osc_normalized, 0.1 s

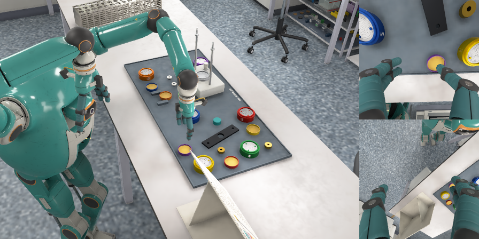R 319 -191 367, 0 0 -100, 1 100 0, 126, tips 0 -75 146, 12 74 147, -12 74 147. L 508 132 79, -2 0 -100, 58 -82 -1, 72, tips 0 45 145, 12 -44 146, -12 -44 146. Base. Camera 837 -962 1108, -23 72 -65, 95 32 1

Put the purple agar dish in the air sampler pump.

[0.000, 0.000, 0.000, 0.000, 0.000, 0.000, -1.00, 0.000, 0.000, 0.000, 0.000, 0.000, 0.000, 0.000, 0.000, 0.000, 0.003, -0.065, -0.014, 0.001, 0.003, -0.028, -0.14, 0.000, 0.000, 0.000, 0.000, 0.000, 0.000, 0.000, 0.000, 0.000, 0.000, 0.000, 0.000]
